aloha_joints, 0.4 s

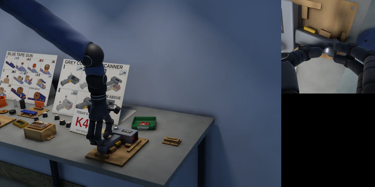R joints 121 1 120 123 49 11 2, 507 -611 883, 0 -1 -100, -86 52 0, 25, tips 0 -24 158, 15 23 160, -15 23 160. Torso joints 635. Camera -708 -585 1520, 93 -14 -34, -17 -98 -5
[2.108, 0.012, 2.099, 2.142, 0.847, 0.187, 0.036, 0.16, 0.000, -0.024, 0.158, 0.015, 0.023, 0.160, -0.015, 0.023, 0.160, 0.635]

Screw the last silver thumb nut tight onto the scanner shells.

[2.053, -0.017, 2.045, 2.136, 0.929, 0.175, -0.737, 0.16, 0.000, -0.024, 0.158, 0.015, 0.023, 0.160, -0.015, 0.024, 0.160, 0.634]
